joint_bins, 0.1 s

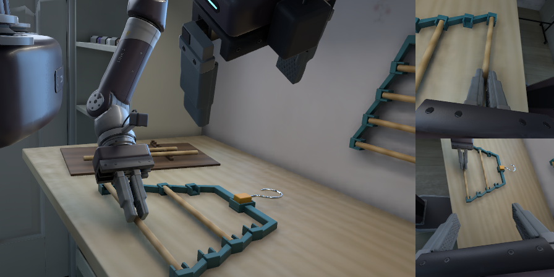R joints 38 2 31 128 56 52 -10, 303 -195 280, 23 64 -73, 92 10 38, 94. L joints 24 64 32 111 100 47 -37, 274 106 29, 11 -74 -67, -99 -15 -1, 11. Torso joints 841. Base. Camera 131 -526 315, 37 90 -23, 93 -37 7

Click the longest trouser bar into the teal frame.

128 128 128 128 128 128 128 255 129 132 128 124 128 128 127 0 128 128 128 128
